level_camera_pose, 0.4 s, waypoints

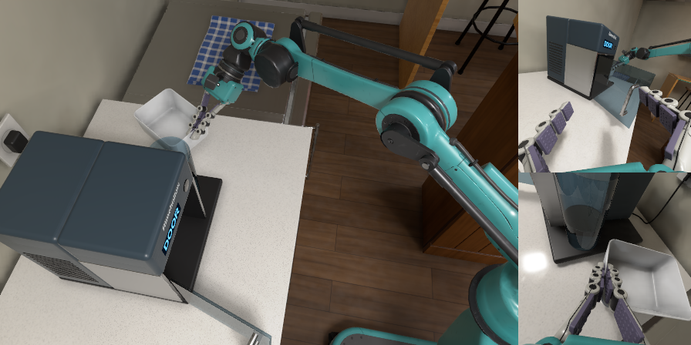R -173 765 577, -54 67 -50, -73 -8 68, 2. L -78 707 -7, -26 7 96, 86 -44 26, 116. Camera 855, -2 86 51, 100 2 0
R457691394446567450427492568002 L480677248474507596586456526116

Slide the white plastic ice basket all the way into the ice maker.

R489688374435567464444491583000
